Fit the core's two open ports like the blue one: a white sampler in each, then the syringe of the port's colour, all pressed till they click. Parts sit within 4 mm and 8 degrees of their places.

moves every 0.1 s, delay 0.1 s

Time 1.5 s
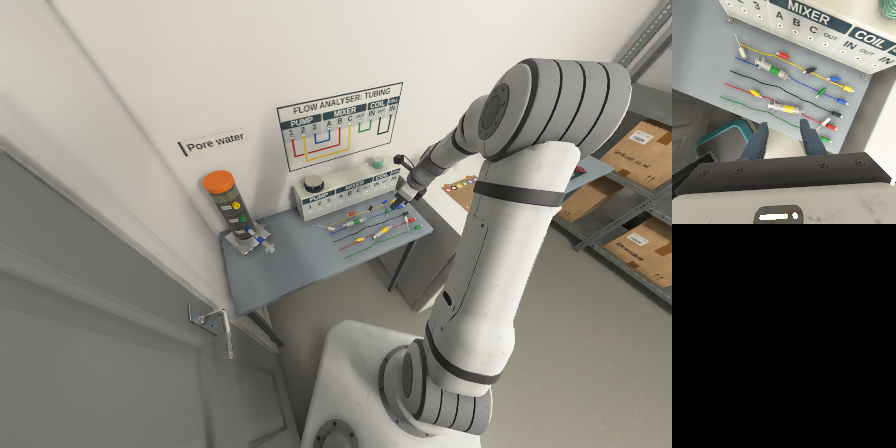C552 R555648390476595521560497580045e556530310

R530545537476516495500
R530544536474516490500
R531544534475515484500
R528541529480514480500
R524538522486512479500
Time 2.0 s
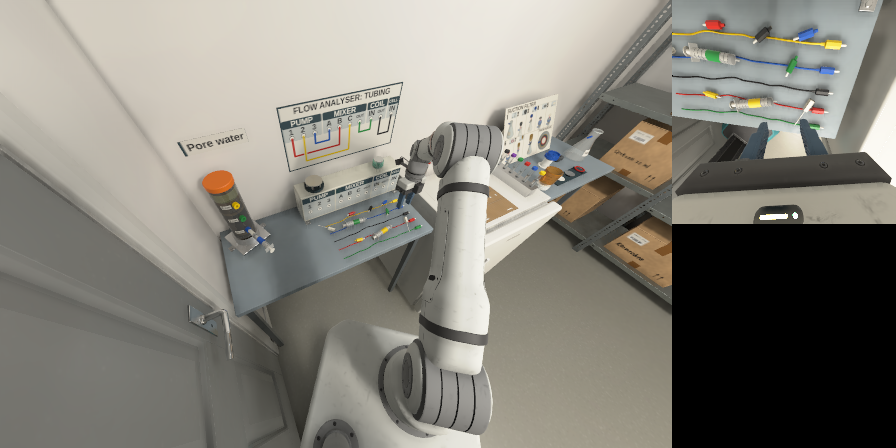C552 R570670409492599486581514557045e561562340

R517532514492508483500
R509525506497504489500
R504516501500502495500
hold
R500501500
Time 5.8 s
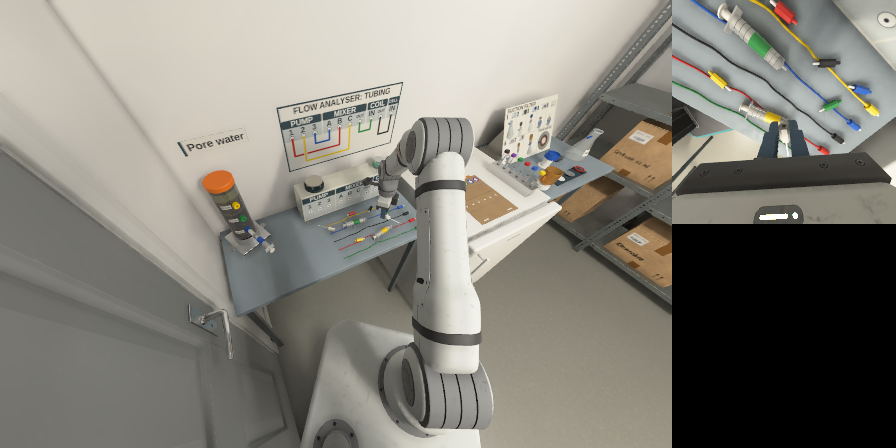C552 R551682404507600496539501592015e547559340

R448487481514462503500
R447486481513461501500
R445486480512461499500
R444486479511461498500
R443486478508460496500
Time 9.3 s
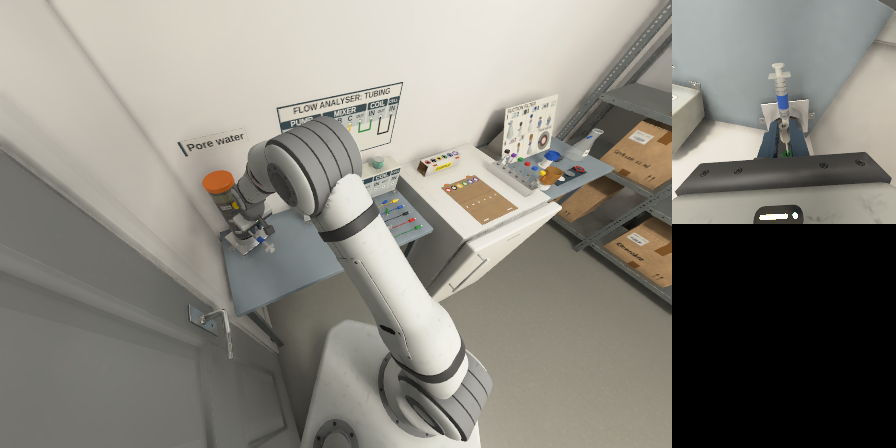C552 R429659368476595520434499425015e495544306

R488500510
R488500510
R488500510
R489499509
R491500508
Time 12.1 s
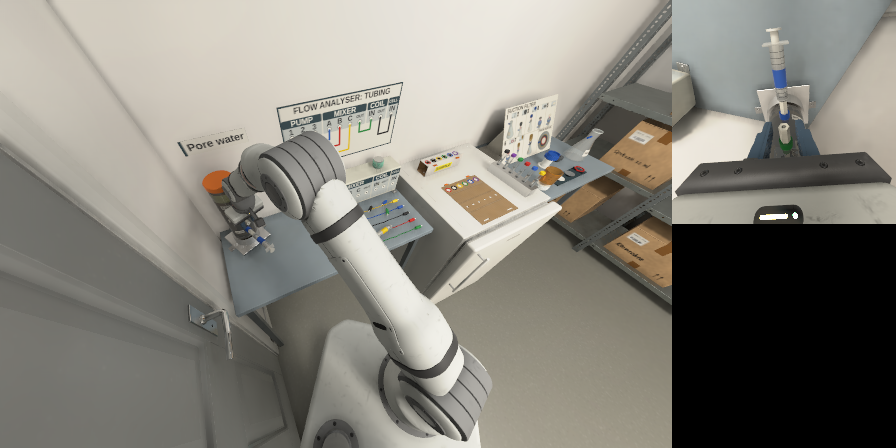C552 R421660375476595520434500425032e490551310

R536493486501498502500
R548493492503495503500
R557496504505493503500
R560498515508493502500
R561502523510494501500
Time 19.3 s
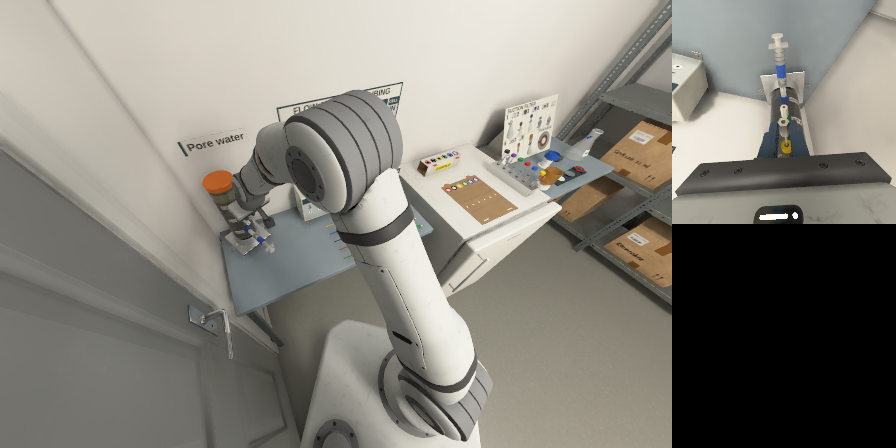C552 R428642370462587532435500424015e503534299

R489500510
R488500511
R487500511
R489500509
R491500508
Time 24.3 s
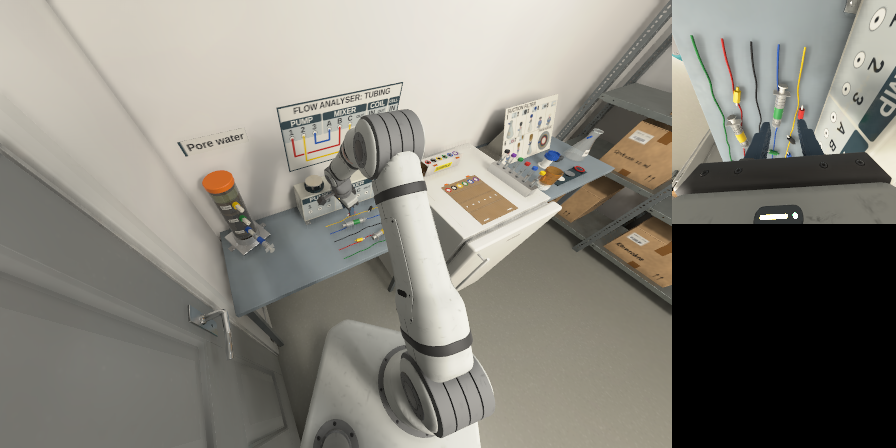C552 R514674405520596518441497581038e522553331

R522521508502515495500
R511518504501508497500
R503510501
R500504500
hold
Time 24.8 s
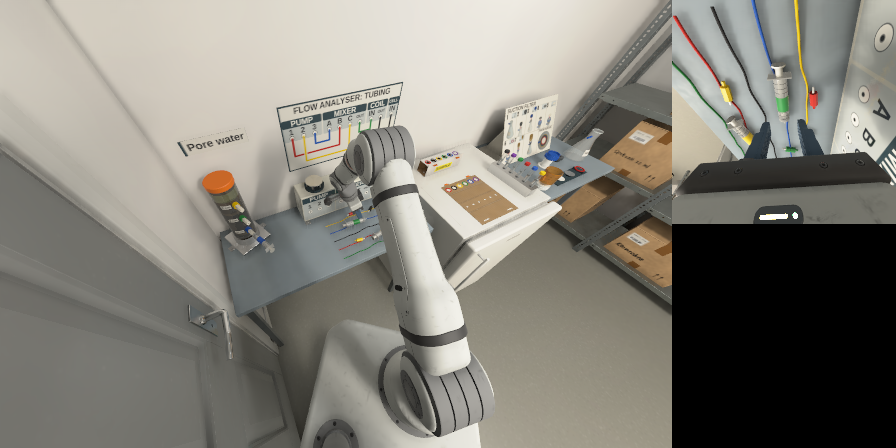C552 R525684409532594512464500593038e523563339

hold
hold
R501508500
R503517500
R505524501
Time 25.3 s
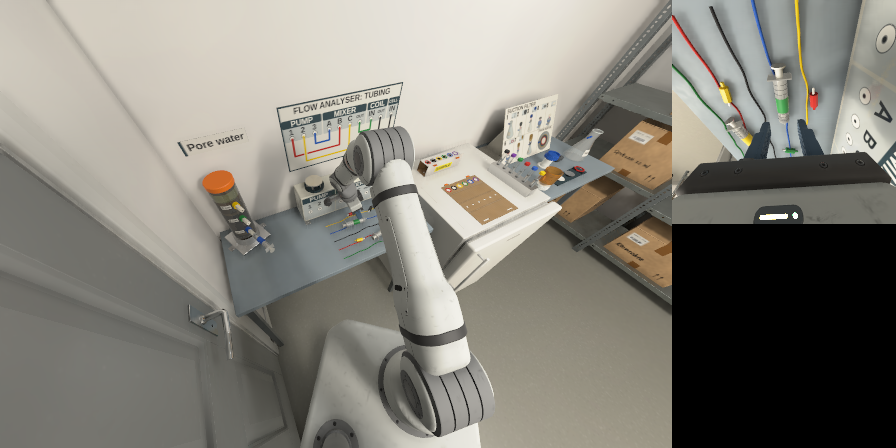C552 R525685410532594512464500593038e523564340

R505525501
R504522500
R503518501
R502513501
R501508501
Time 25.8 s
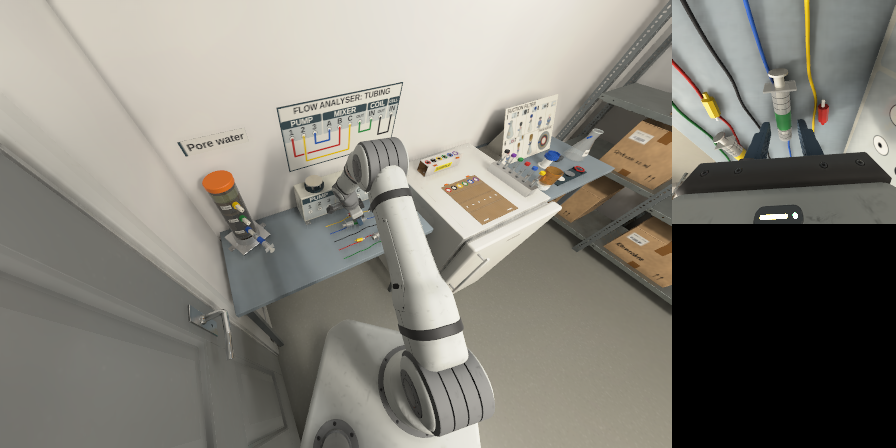C552 R527697410532594512464500593038e523572344

hold
hold
R500500499500500500462
hold
hold
hold
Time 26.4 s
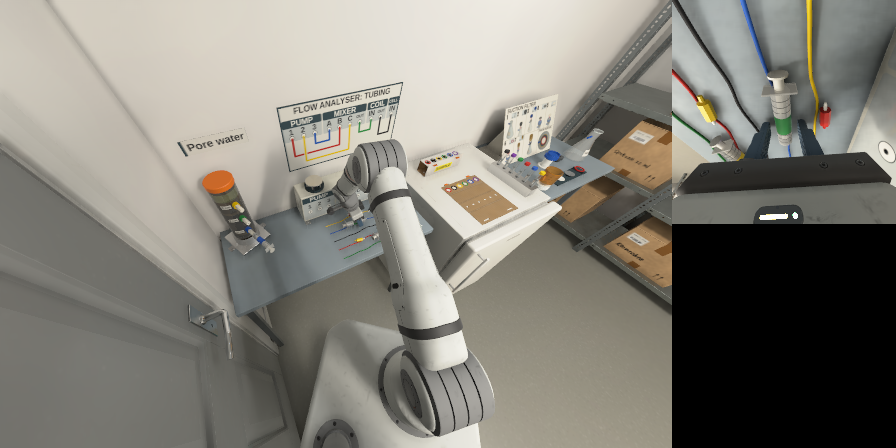C552 R527699410532594512464500593035e523573345

hold
hold
hold
hold
R499488499
R496477498500498501500
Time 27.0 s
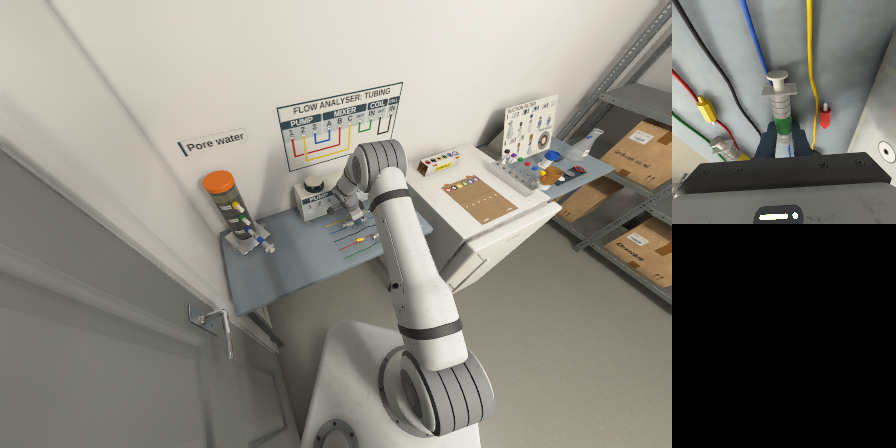C552 R527699410532594512464500593020e523573345

R486466493499489503500
R475463486498478506500
R463463480501470509500
R456467476503466511500
R451471474506464510500
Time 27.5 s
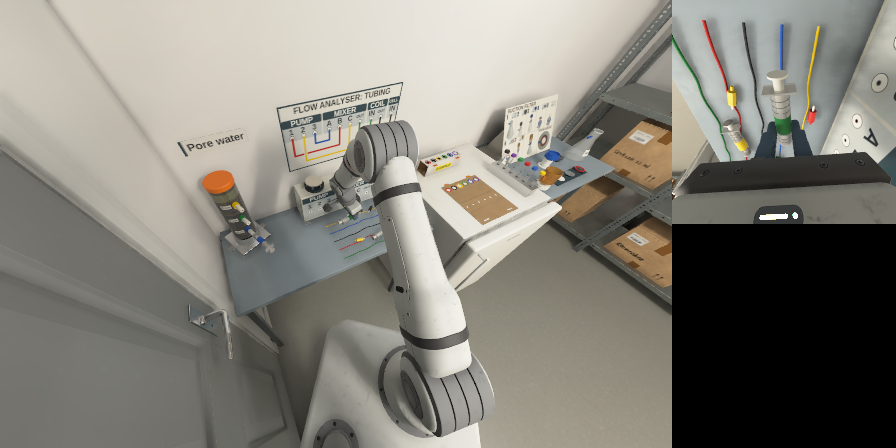C552 R520685406524596517445499584020e523558335

R450472474508464508500
R449473472508465505500
R449474471507465503500
R449478470506465500500
R449481469504466497500
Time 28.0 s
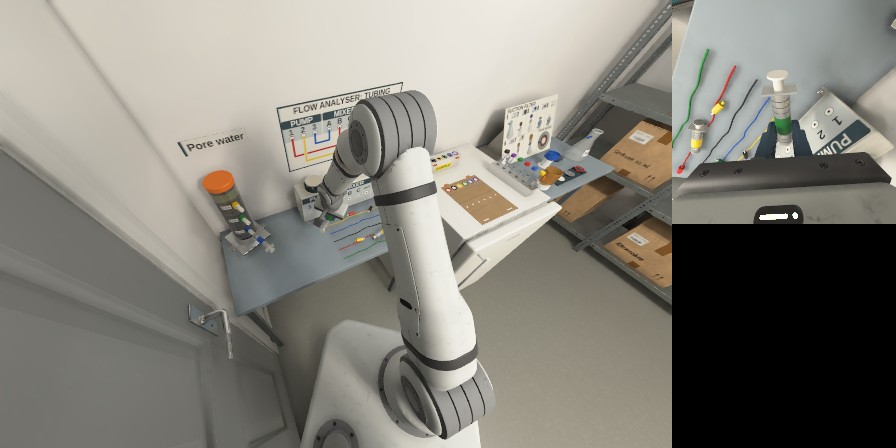C552 R492669391492594534406481529020e519541319

R447486467502466494500
R446489466501466494500
R447493465502466494500
R447494466503466495500
R445495468505466497500
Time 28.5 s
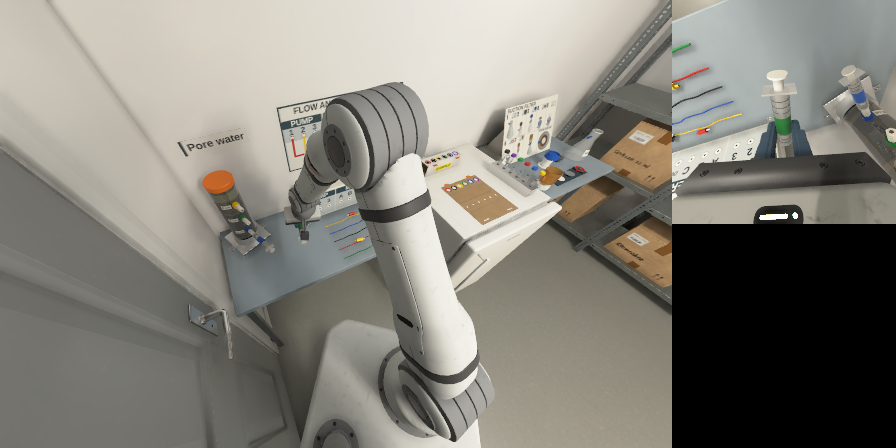C552 R466662374480593531405490469020e511536307

R445495472507467499500
R450496481508472500500
R457497492507479500500
R469498502504488500500
R480499508
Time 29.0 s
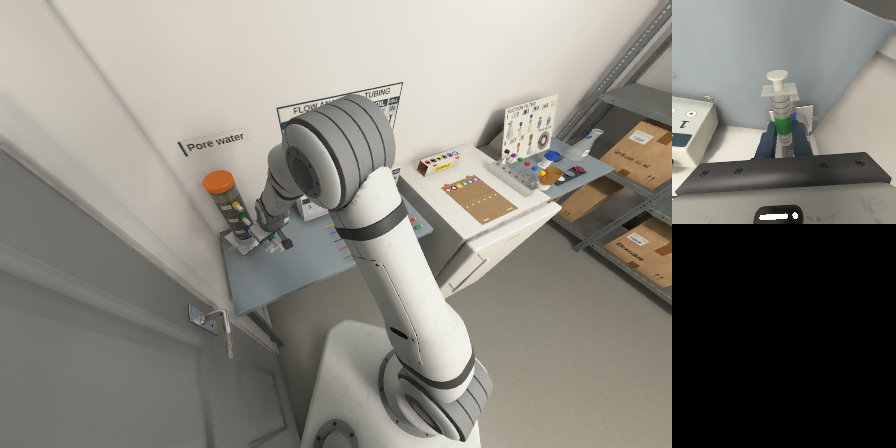C552 R440660362468591528433499426020e502537302

R490499506
hold
hold
R501500500
hold
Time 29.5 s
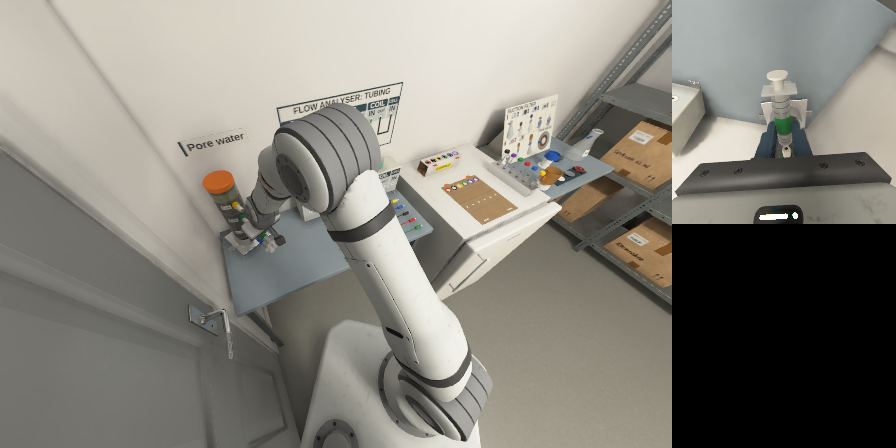C552 R434660364467590528436500423020e499539303

hold
R498501502499500499500
R495502505497500497500
R492502506496500495500
R492502507496500495500
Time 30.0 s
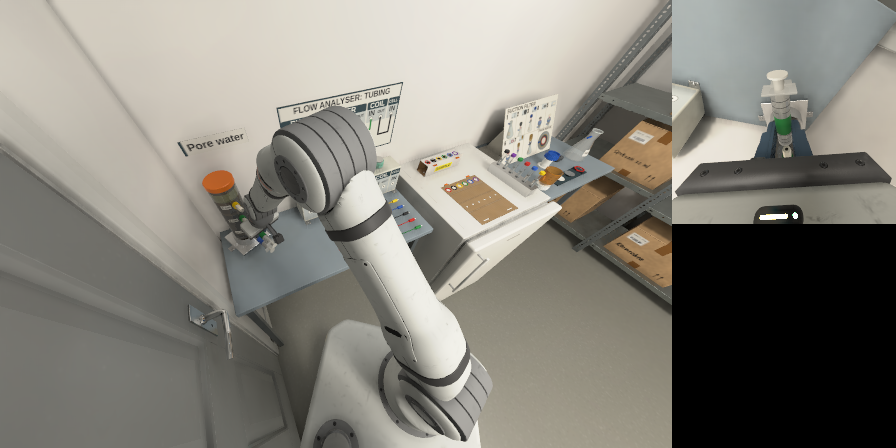C552 R433660365468591526436500423020e498540304

R493500506497500497500
R494500506498501498500
R495500505
R496500503500500500500
R497500503
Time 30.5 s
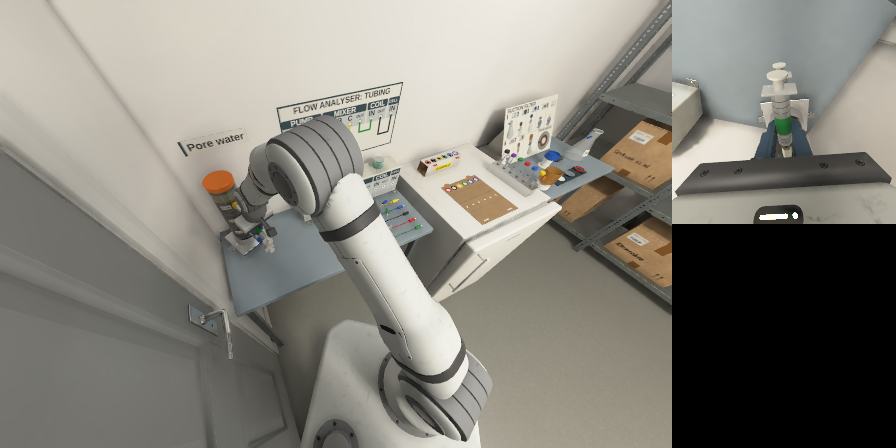C552 R430661368474594522435500424020e495544306

R496499504
R495500504
R495500503
R496500503
R496500504
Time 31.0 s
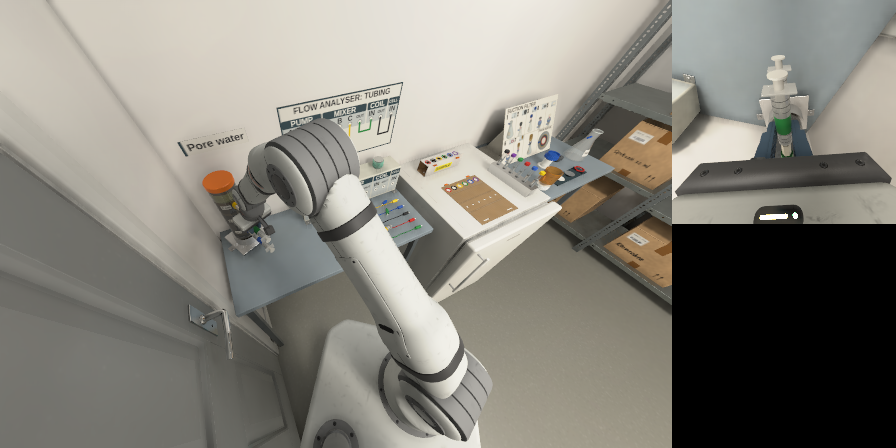C552 R428660370473594522436500424020e494546307

R496500504
R495500504
hold
R495501505
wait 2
R497501503
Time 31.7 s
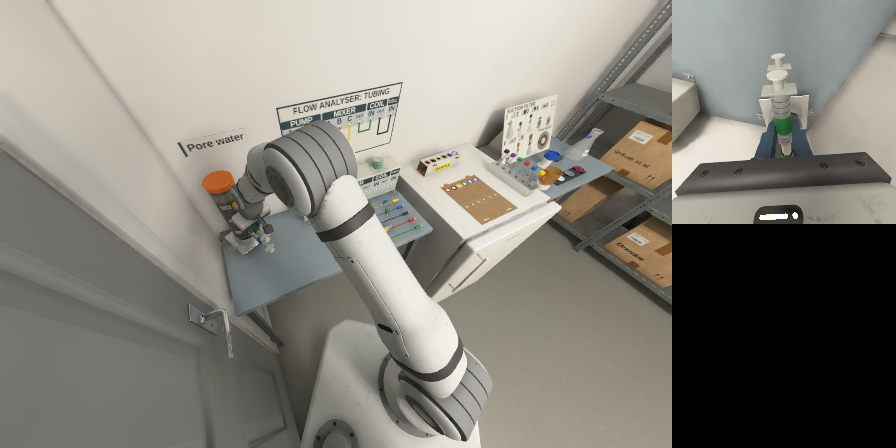C552 R427660371474594521436499423020e493546308

R499501501
R500501500
R501500499
hold
hold
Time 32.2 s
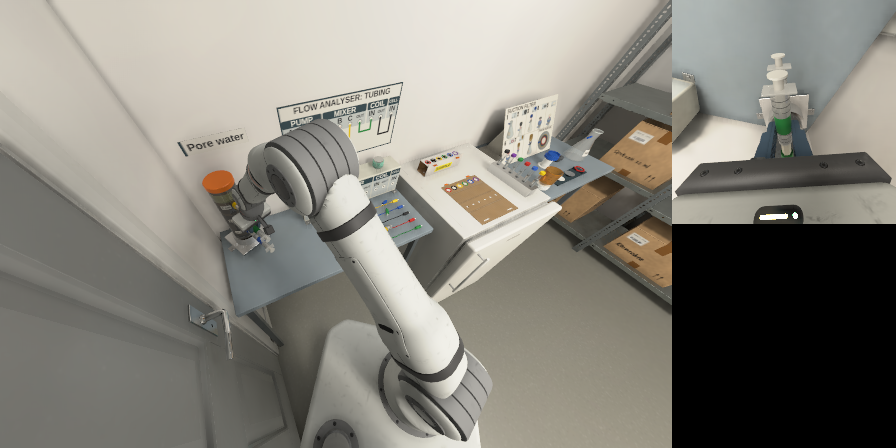C552 R428660370473594522436500423020e494546307

R501500499500500500518
hold
hold
R500500500
hold
hold
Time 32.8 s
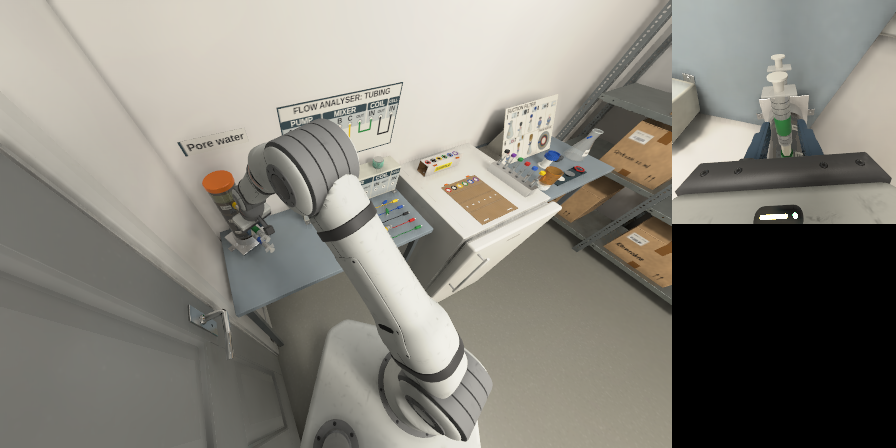C552 R428660370473594522436500423038e494546307

hold
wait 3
R504488499
R510477497500501500500
R525471499499508499500
R541476502497515498500
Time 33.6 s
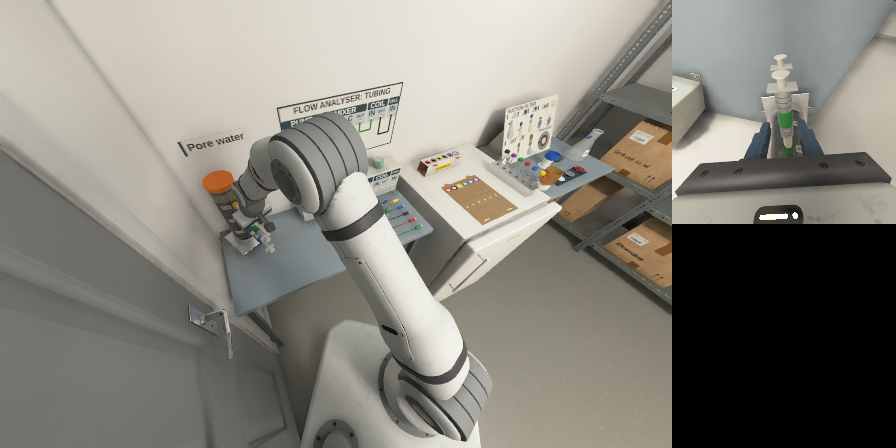C552 R429656369473594522435500424038e497543305

R555486508498521499500
R563496513499525500500
R566502515500526502500
R565504516501526503500
R565505516502526504500
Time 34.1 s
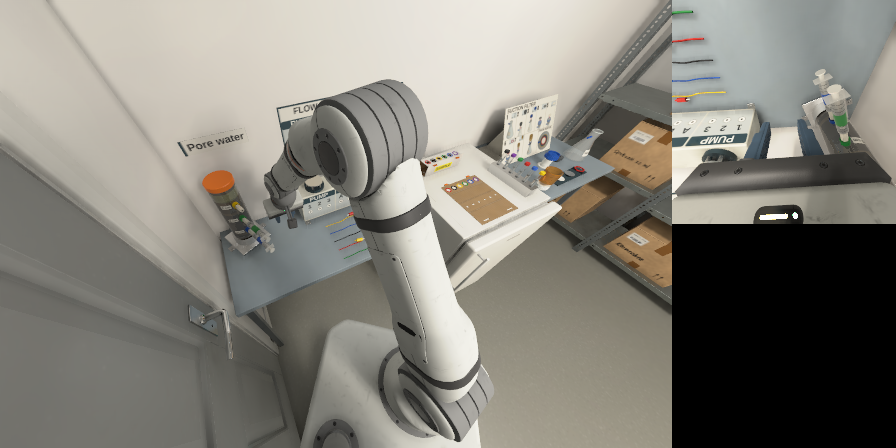C552 R456650374482594528412498452038e510533303

R565506515502525505500
R565509515502525505500
R565512515501526504500
R564517515500526502500
R563520514499526500500
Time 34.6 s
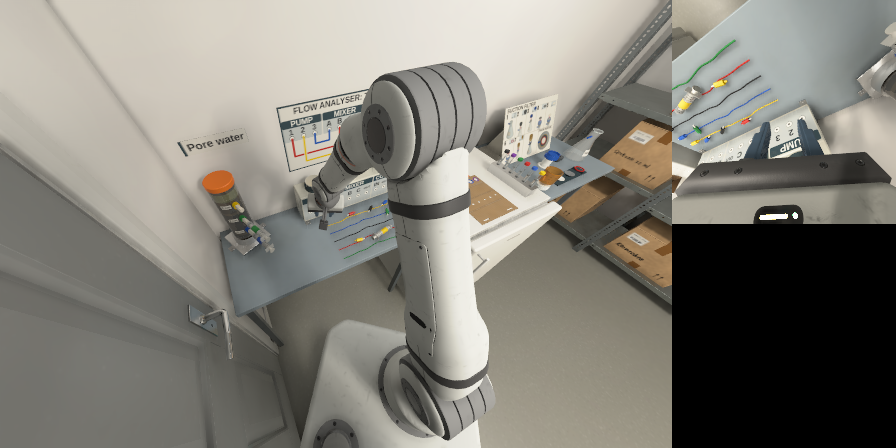C552 R490654382489592537401490495038e522530306

R563523514498526497500
R563524513498527495500
R563525513499528493500
R564525513500528491500
R564526514501527491500
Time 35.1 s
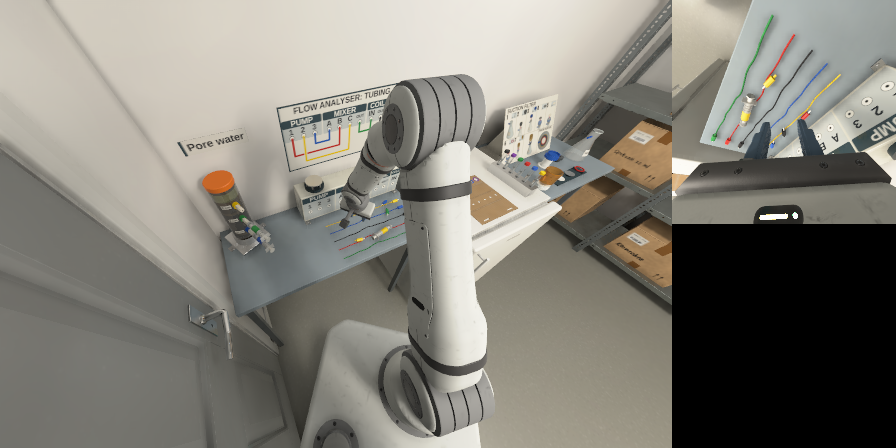C552 R525667390514593534411496546038e530536317

R561526514503526491500
R551526512505523493500
R539525510506519495500
R524523507505512497500
R512519504503506498500
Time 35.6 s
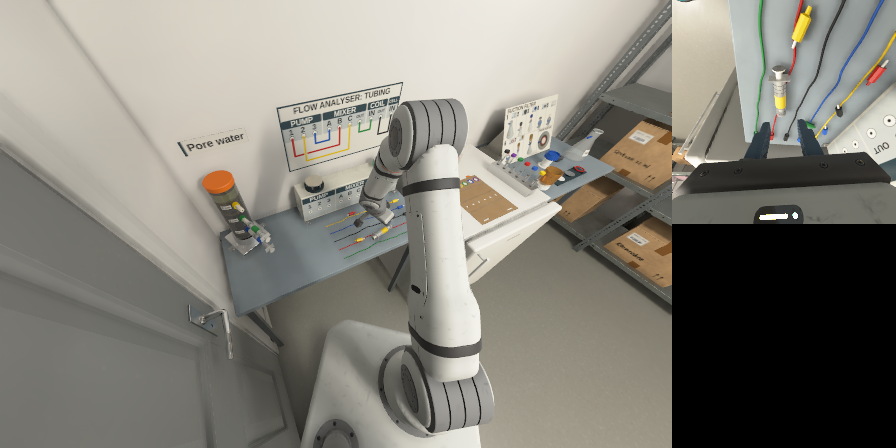C552 R552680396537588530436500577038e536548330

R504511502
hold
hold
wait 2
R502507502
R504516503
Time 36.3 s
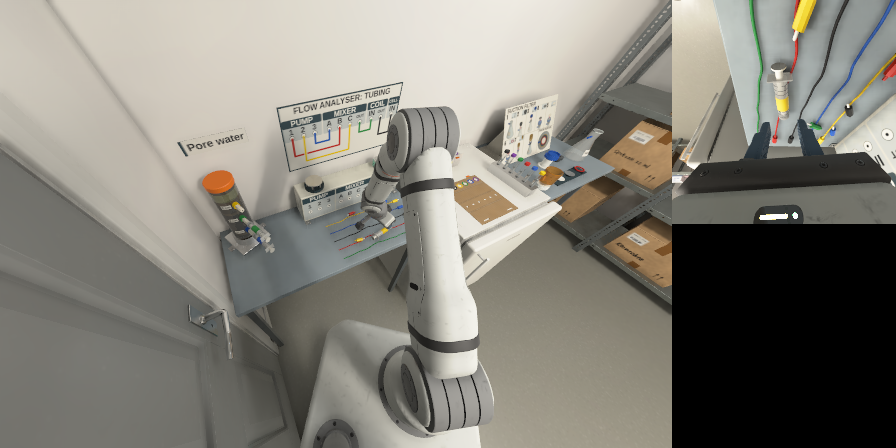C552 R553684397539587530439500579038e536552334

R506523504
R506524504
R505521503
R504518502
R502512502
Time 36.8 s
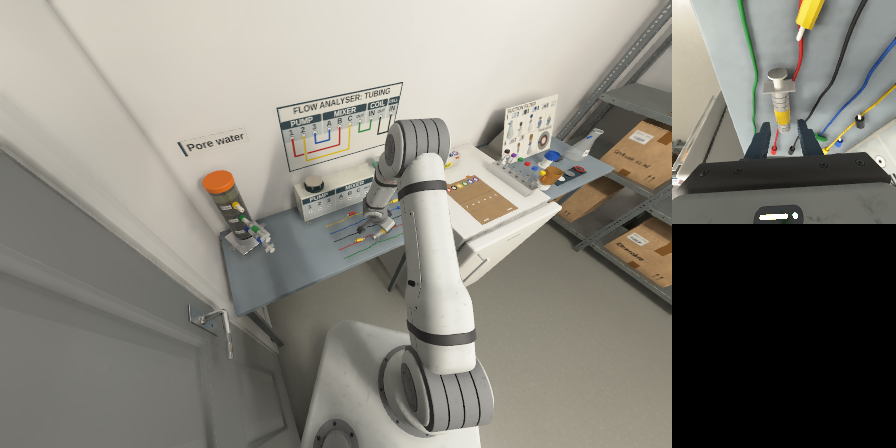C552 R556695399539587530439500579038e537560340

R501507501
R501503501
hold
hold
R499499499499501500462
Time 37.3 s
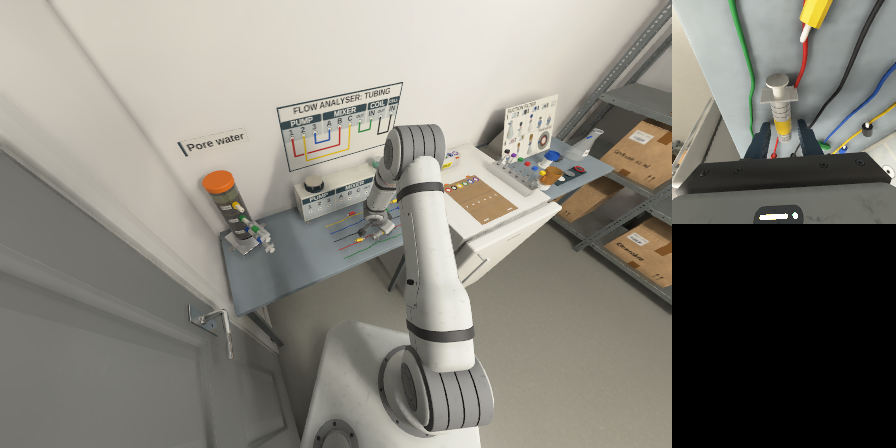C552 R557698400539587531438500579038e538564342

hold
R500500500500500500500
hold
hold
hold
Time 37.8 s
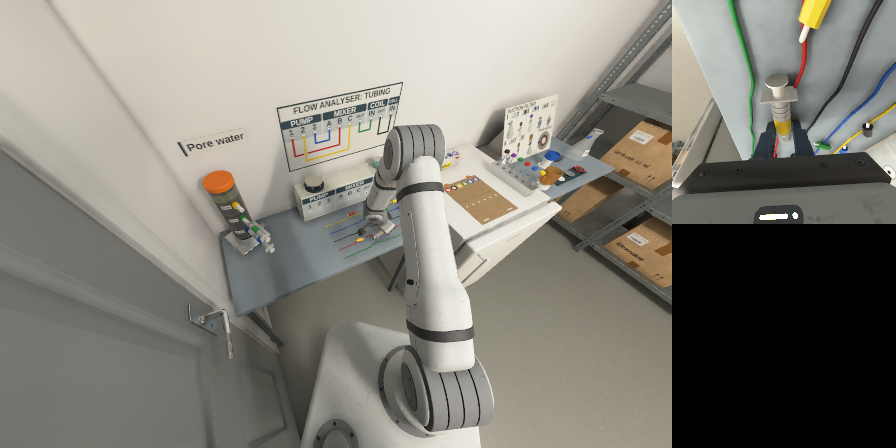C552 R557698400539587530439500579023e538564342

hold
hold
R499488500
R495476500500499500500
R484465499498492502500
R471462497496485504500
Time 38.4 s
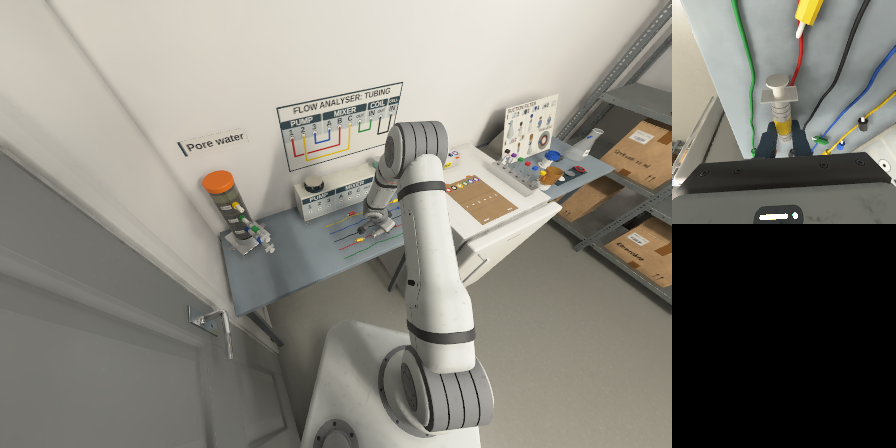C552 R556694399539587530439500579020e538560340

R457463497495479506500
R447466497496476507500
R442469497498475507500
R441470497500475508500
R441471496502475507500
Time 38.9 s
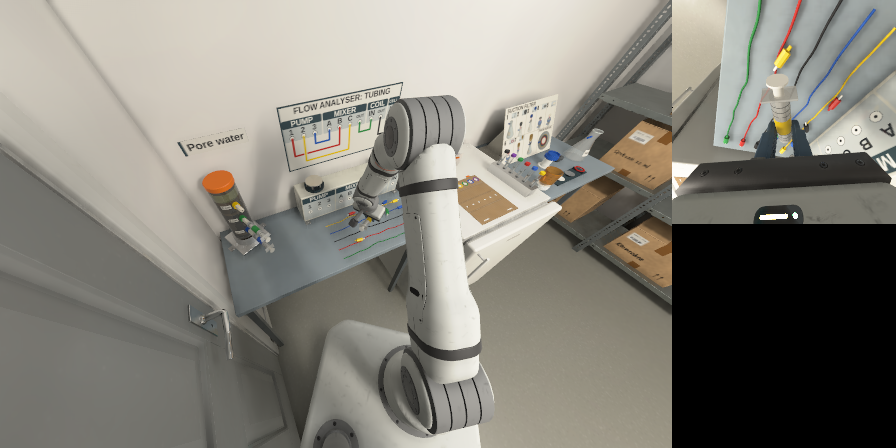C552 R534676398519592535415497553020e533545327

R441471496503474506500
R441471495503475503500
R441472494502475502500
R442474489501476500500
R442476485501476498500
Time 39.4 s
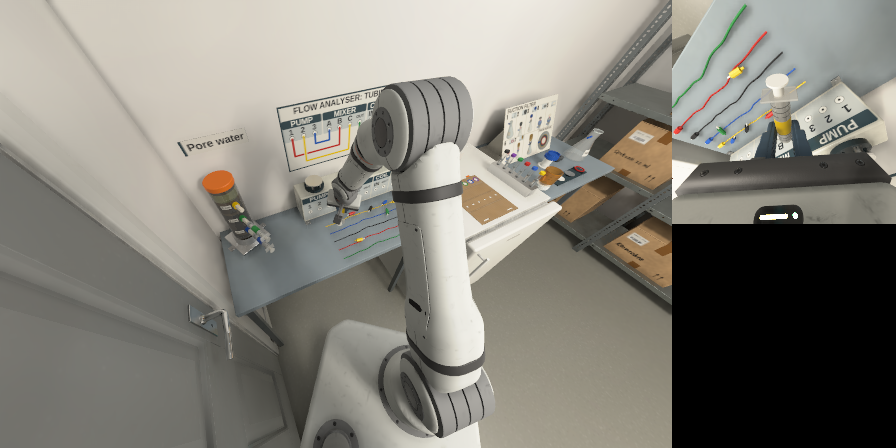C552 R504661395495591541401489511020e526536315

R443480478501476497500
R444483473500476497500
R446485469500477497500
R446486466501477497500
R447488465501476498500
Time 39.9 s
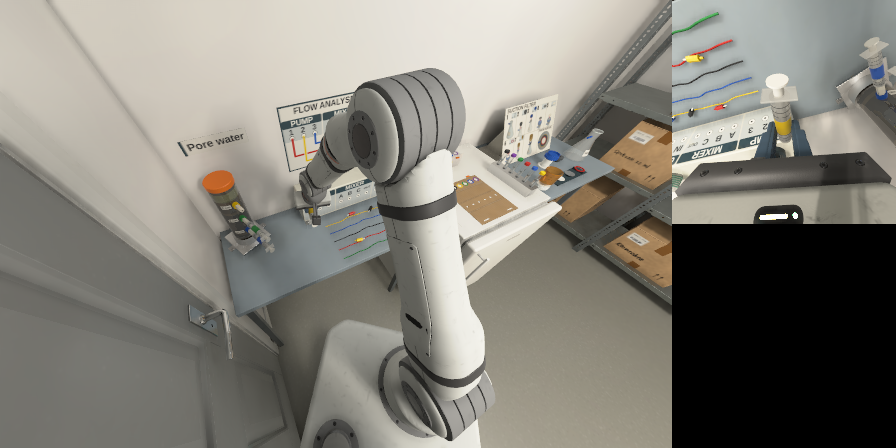C552 R475651383482591537405494470020e518531305

R447488465502476500500
R446487468504476501500
R445487471505477501500
R449489480505481502500
R457493491504485502500
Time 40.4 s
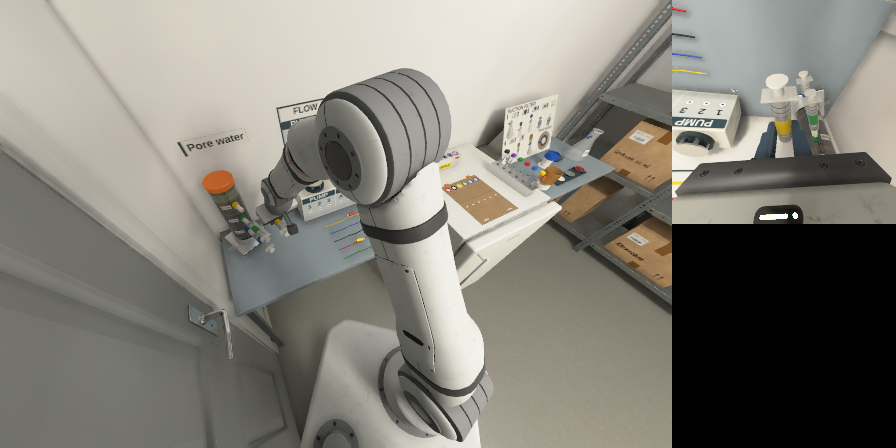C552 R450645367471590532423498436020e511529296

R469496502503492502500
R480498507501497501500
R490499506
hold
hold
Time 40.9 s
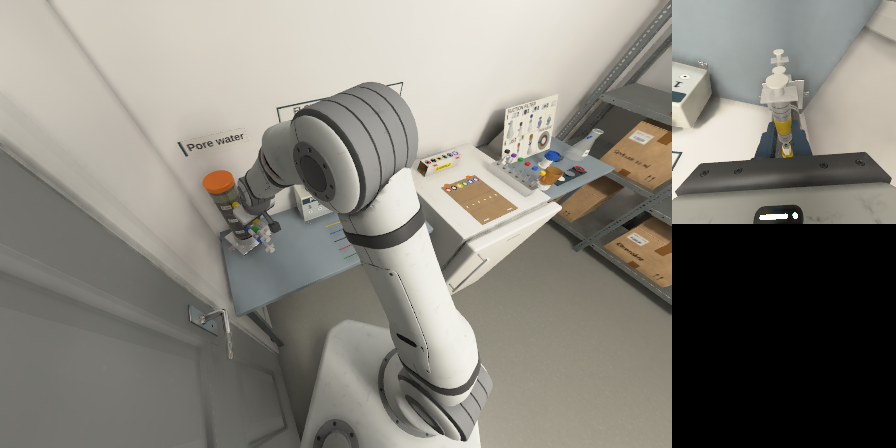C552 R433642365463588531436500424020e506532296

R501500500
R500500501
R498500503
R495500504
R494501505501500501500
R494500505
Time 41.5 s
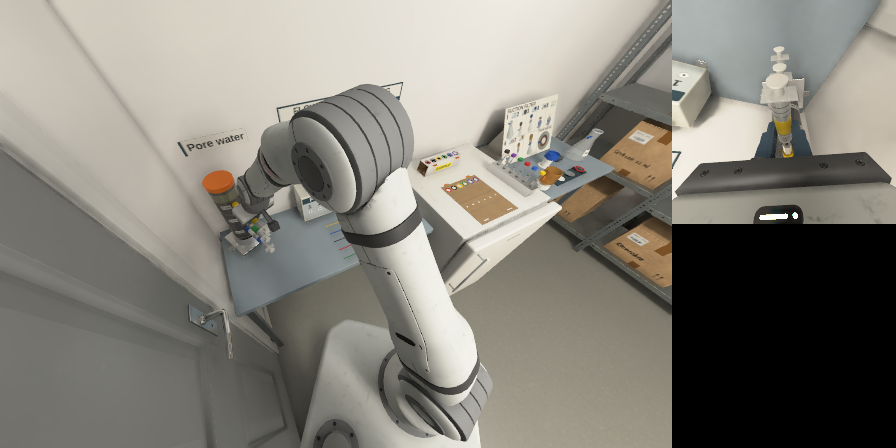C552 R432642366463588531435500424020e505533297

R495500504
R496500503
R496500503
R496499503
R496499504
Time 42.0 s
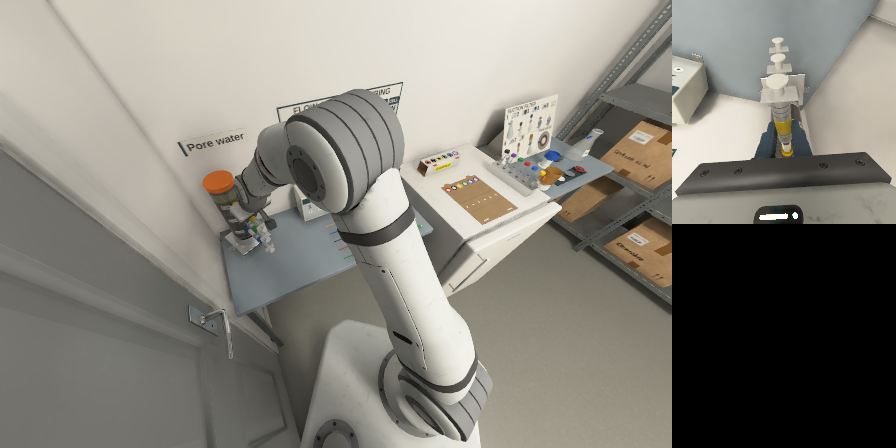C552 R429642368462587532435500424020e503534299

R496500504
R496500504
R496500503
R496499504
R496500504
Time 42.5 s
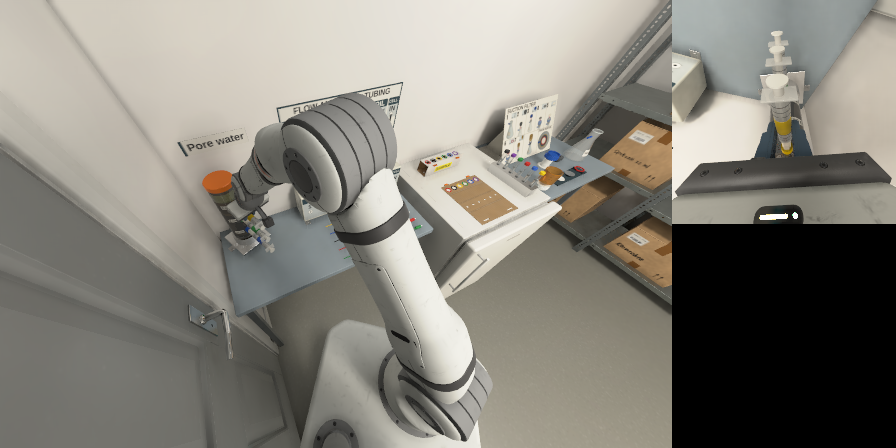C552 R427642370462587531436500424020e502536300

R495500505
hold
hold
R497500503
R499500501
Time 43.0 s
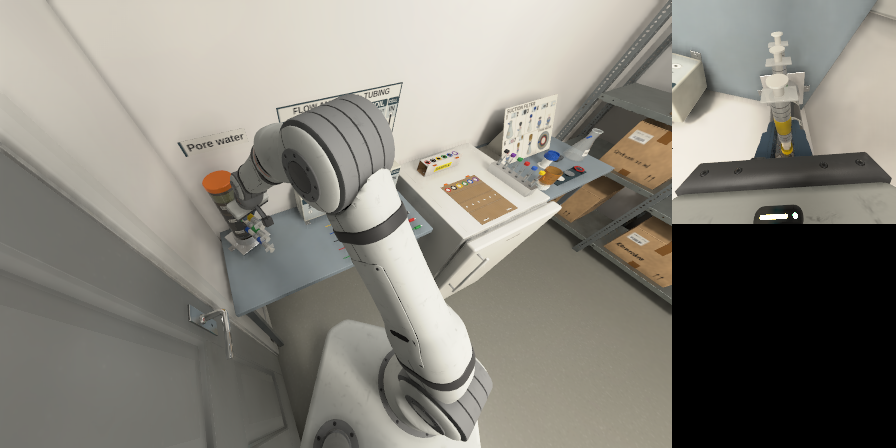C552 R427642370463588531436500424020e501536300

R500500500
R501500500
hold
hold
R501500500500500500518
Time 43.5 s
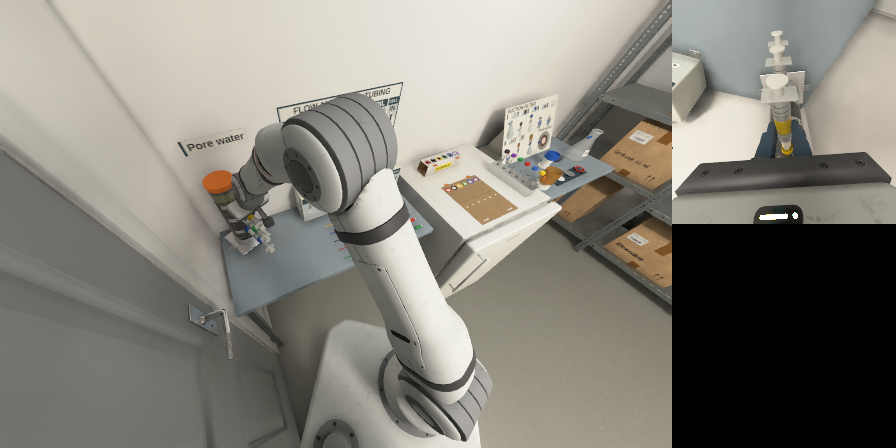C552 R427642370462587531436500423020e502535300

hold
hold
hold
hold
hold
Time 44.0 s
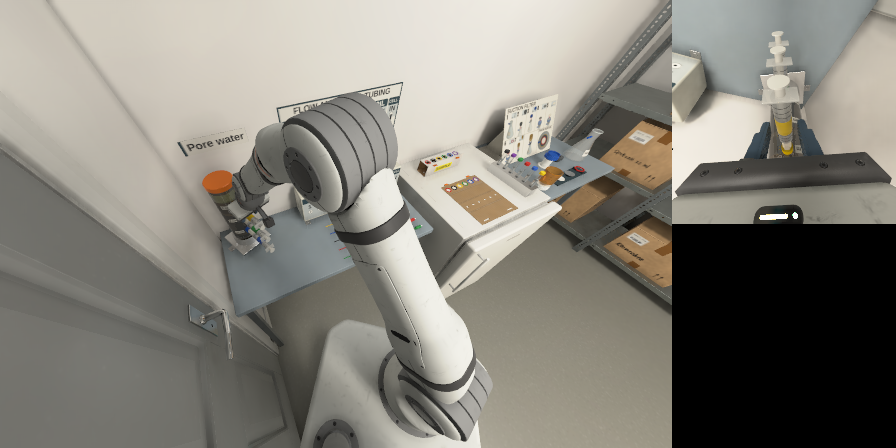C552 R428642370462587531436500423038e502535300

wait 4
R502489498
R506476494
R514464488
R522460482
R525463479
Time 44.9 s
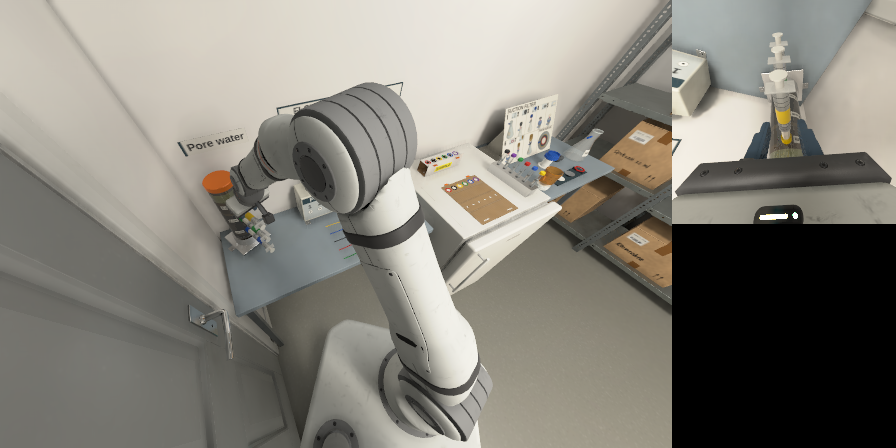C552 R430634368462587531436500423038e507531295

R524470479
R519479483
R514486488
R508494493
R503498498
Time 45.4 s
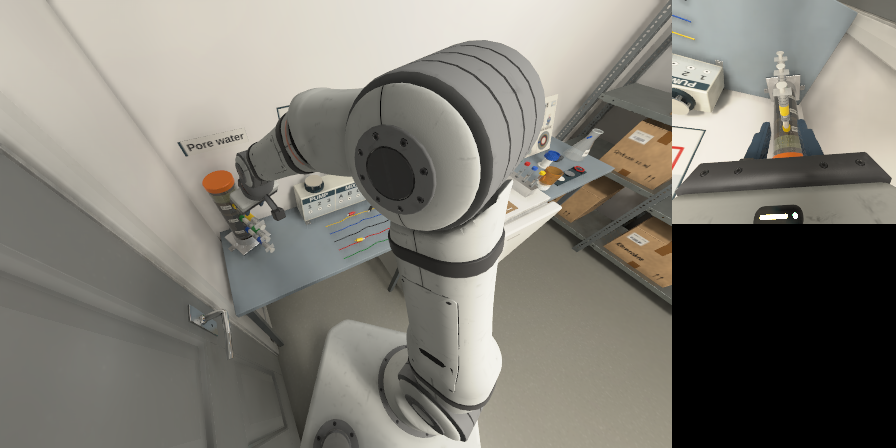C552 R441620359462587531436500423038e519522284

hold
hold
hold
hold
hold
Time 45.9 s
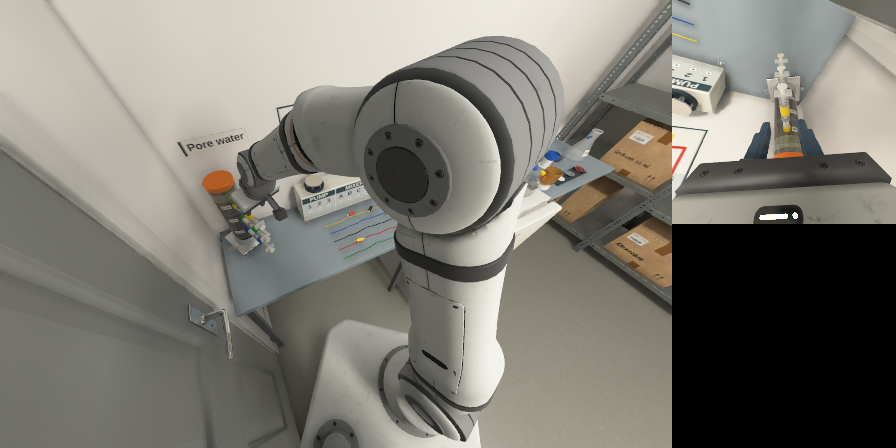C552 R442620358462587531436500423038e520521283

hold
hold
hold
hold
hold
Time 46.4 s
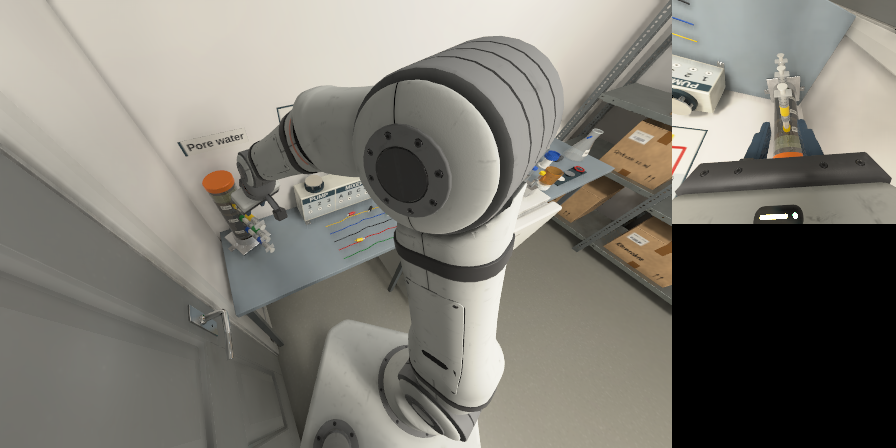C552 R442620358462587531436500423038e520521283

done
